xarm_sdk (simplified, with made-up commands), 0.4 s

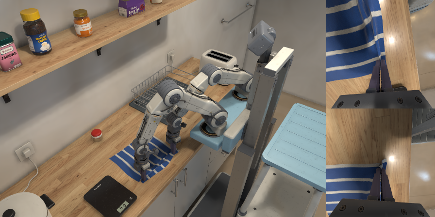R 441 308 16, 0 0 -100, -98 22 0, 2. L 456 546 15, 0 0 -100, -98 22 0, 2. Camera -145 1135 1180, 48 -60 -64, -79 -61 -1
right.set_servo_cartesian([441.0, 307.7, 15.7, -179.8, 0.1, -102.6])
right.set_gripper_position(22)
left.set_servo_cartesian([455.9, 545.9, 15.4, 179.8, 0.0, -102.6])
left.set_gripper_position(24)

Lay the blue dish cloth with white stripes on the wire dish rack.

right.set_servo_cartesian([453.4, 300.2, 93.0, -179.8, 0.1, -102.6])
right.set_gripper_position(11)
left.set_servo_cartesian([466.8, 537.8, 93.9, 180.0, -0.1, -102.6])
left.set_gripper_position(31)
